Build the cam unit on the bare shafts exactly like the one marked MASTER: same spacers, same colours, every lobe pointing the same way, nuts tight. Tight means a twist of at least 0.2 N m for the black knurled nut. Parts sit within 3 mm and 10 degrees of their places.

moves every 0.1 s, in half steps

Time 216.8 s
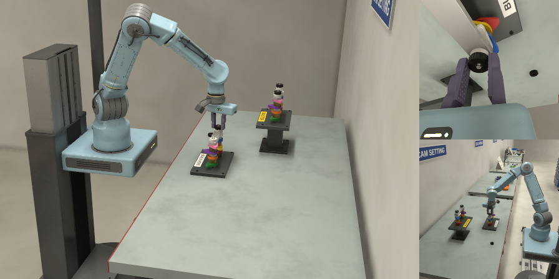C522 R508666692500600501416499554026e442568678

R512500511500612500500
R514500508500612500500
R515500506500612500500e515492531
R518500503500614500500e516494529
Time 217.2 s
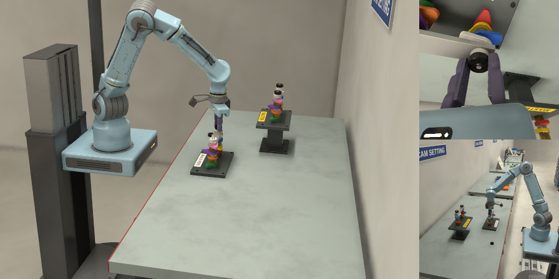C522 R510666694500600501484499599026e445565686

R517500500500612500500e516496529
R517500497498614499500e514496528
R516500495498612499500
R514500491498614499500
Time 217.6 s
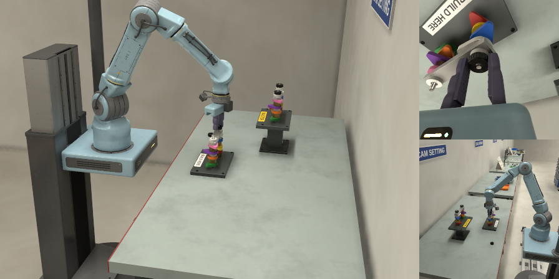C522 R512666693500600501563500578026e447564692

R513500489500616500500
R509500487500618500500
R508500486499612502500
R503500485499606502500
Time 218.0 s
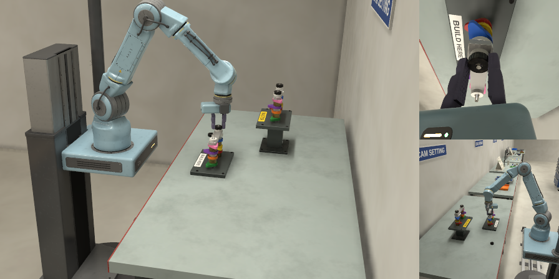C522 R514666691500600501600500504026e450564698

R501500488500592500500
R500500490498574499500e501500508
R499500492500564500500
R499500492500560500500
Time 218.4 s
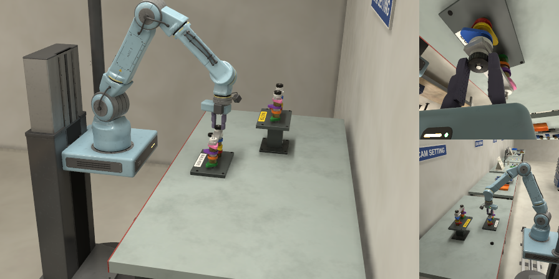C522 R514666689500600501587500451026e450564700

R498500493500562500500
R498500493500560500500
R496500495500560500500
R495500494500562500500
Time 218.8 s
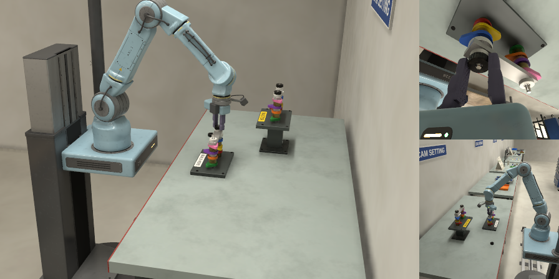C522 R513666688500600500557500418026e451563703

R495500496500562500500
R495500496499560502500
R494500498500552500500
R496500499500536500500
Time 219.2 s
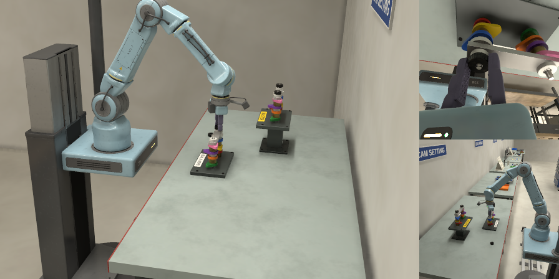C522 R511666688500600500520500402025e451563706

R498500499500522500500
R498500499500518500500
R498500499500520500500
R498500499500522500500
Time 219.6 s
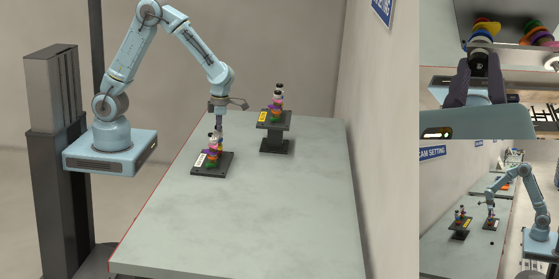C522 R511666687500600500507500400024e451562707

R500500500500494500500
hold
hold
R500500500500496500500
hold
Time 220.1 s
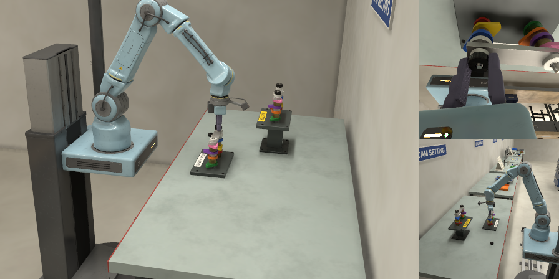C522 R511666688500600500510500401024e451562708

R500500500500502500500
R498500499500512500500
R497500498498516499500
hold
